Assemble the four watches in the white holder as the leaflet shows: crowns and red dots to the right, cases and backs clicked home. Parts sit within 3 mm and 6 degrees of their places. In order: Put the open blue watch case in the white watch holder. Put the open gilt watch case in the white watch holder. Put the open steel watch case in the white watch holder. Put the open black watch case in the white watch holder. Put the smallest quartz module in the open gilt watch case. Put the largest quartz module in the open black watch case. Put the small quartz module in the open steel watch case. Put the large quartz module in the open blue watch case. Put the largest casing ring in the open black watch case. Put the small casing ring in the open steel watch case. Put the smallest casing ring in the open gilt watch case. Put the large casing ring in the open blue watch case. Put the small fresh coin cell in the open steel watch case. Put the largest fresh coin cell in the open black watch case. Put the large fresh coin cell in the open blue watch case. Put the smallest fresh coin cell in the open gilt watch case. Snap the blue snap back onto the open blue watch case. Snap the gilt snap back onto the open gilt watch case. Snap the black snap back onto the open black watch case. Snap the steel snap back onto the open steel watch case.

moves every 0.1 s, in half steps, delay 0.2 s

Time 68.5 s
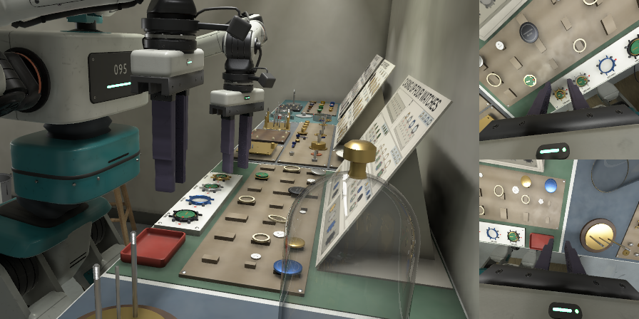C516 R479550389500600500477500403029e411500363 L503573489500600500438500422042e507500564

L544500540502484499500
L530500528502488499500
L515500514500492500500
L505500504
hold
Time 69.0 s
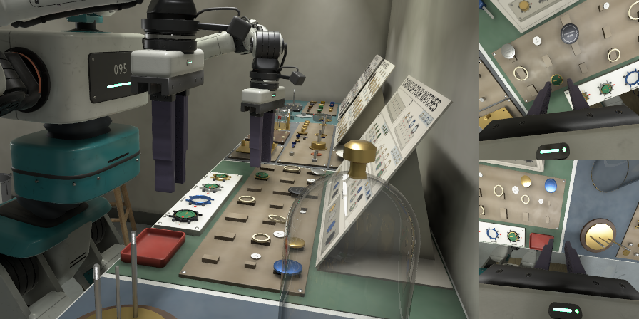C516 R479550389500600500477500403029e411500363 L516573501500600500451500413042e505503575

hold
hold
hold
L500520500
L500538500
